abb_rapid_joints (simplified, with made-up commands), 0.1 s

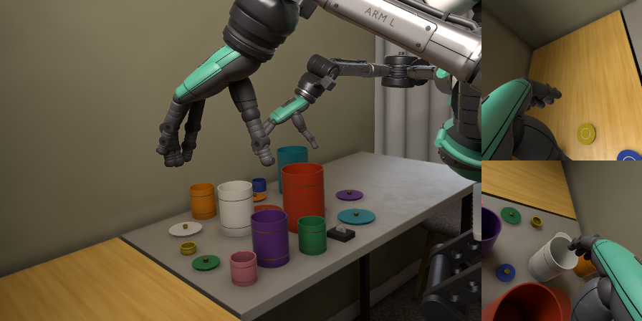R joints 98 47 -82 117 69 -68 40, 492 -49 208, 2 0 -100, 84 55 1, 96, tips 15 -27 114, 21 120 115, 4 121 116, -13 122 113, -28 117 92. L joints 98 111 -58 112 101 -83 4, 356 496 346, -1 -1 -100, -100 -1 1, 96, tips 15 12 123, 21 -106 124, 4 -106 125, -13 -107 122, -28 -104 102. Torso joints 223. Base. Camera 88 951 477, 46 -85 -26, -89 -45 -8
T_ROB_R: MoveAbsJ [97.7,47.1,-81.7,117.5,69.0,-67.7,40.4], v10, fine, tool0;
T_ROB_R: g_MoveTo 96.0;
T_ROB_R: Set_thumb [15.2,-27.1,114.4];
T_ROB_R: Set_index [21.0,120.3,115.0];
T_ROB_R: Set_middle [3.8,120.9,115.8];
T_ROB_R: Set_ring [-12.7,121.6,112.6];
T_ROB_R: Set_little [-28.2,117.0,92.4];
T_ROB_L: MoveAbsJ [98.4,111.5,-57.8,111.9,100.9,-83.1,3.9], v10, fine, tool0;
T_ROB_L: g_MoveTo 96.0;
T_ROB_L: Set_thumb [15.0,12.0,123.1];
T_ROB_L: Set_index [21.1,-105.7,124.2];
T_ROB_L: Set_middle [4.0,-106.2,125.3];
T_ROB_L: Set_ring [-12.5,-106.9,121.5];
T_ROB_L: Set_little [-28.1,-104.4,102.2];
Set_torso [222.9];
Set_base [0.0,0.0,0.0];

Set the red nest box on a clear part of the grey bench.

T_ROB_R: MoveAbsJ [95.8,52.3,-81.4,123.7,69.2,-66.5,39.6], v300, fine, tool0;
T_ROB_R: Set_thumb [14.6,-27.2,113.6];
T_ROB_R: Set_index [21.0,120.5,114.5];
T_ROB_R: Set_middle [3.9,120.9,115.8];
T_ROB_R: Set_ring [-12.6,121.3,112.2];
T_ROB_R: Set_little [-28.7,118.1,92.0];
T_ROB_L: MoveAbsJ [98.4,111.4,-57.8,111.8,100.8,-83.1,3.9], v10, fine, tool0;
Set_base [-0.1,0.0,0.0];
